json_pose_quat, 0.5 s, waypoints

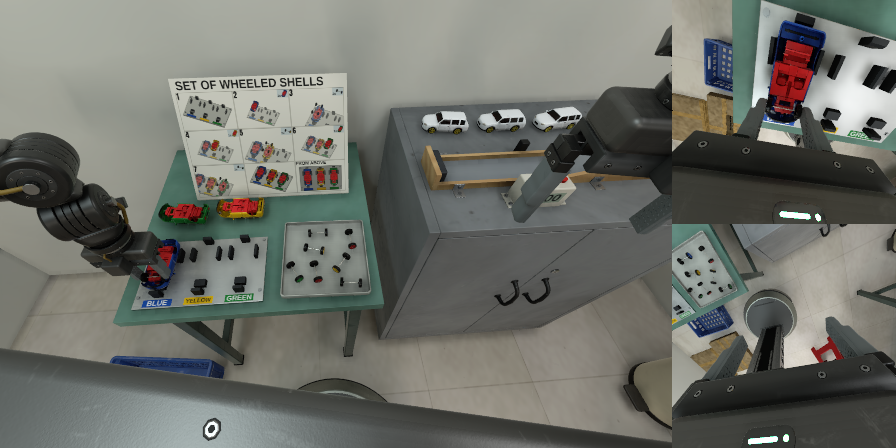R 332 -221 383, 0 0 -100, 0 -100 0, 110. L 345 430 60, 0 0 -100, 19 -98 0, 48. Camera 123 9 618, 58 7 -81, 12 -99 0
{"right": {"position": [0.332, -0.221, 0.383], "rotation": [0.000, 1.000, 0.000, 0.000], "gripper": 0.110}, "left": {"position": [0.345, 0.430, 0.060], "rotation": [0.001, -0.996, -0.093, 0.002], "gripper": 0.048}}

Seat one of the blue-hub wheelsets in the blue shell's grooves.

{"left": {"position": [0.345, 0.430, 0.057], "rotation": [0.000, -0.996, -0.093, 0.002], "gripper": 0.063}}
